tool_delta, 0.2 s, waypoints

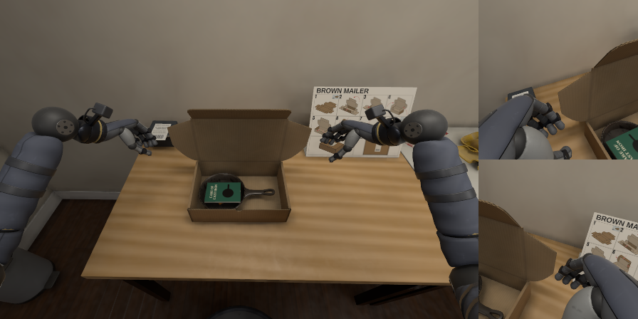R 268 431 431, -48 88 0, 0 0 100, 64, tips 15 9 125, 21 86 126, 4 89 126, -13 87 122, -28 93 108. L -268 431 435, 48 88 -2, -4 -1 -100, 25, tips 16 -29 124, 21 -69 125, 4 -69 125, -13 -70 122, -28 -72 109. Base. Head 0 48. Camera 1469, 0 74 67, 100 0 0

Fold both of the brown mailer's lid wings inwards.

R517552488499518500480t500511500i500489500m500488500r500488500l500489501 L516447488501518502504t500504500m500501500r500500500l500500500
